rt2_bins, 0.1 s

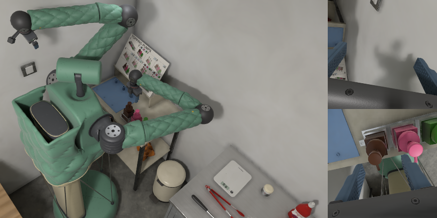R 487 60 238, 0 0 -100, -1 -100 0, 60. L 7 363 749, 23 51 -83, -12 86 50, 110. Base. Camera -418 -879 1713, 52 38 -76, 72 -68 15

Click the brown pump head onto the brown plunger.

0 129 126 131 128 128 128 116 128 128 128 128 128 128 0 128 128 128
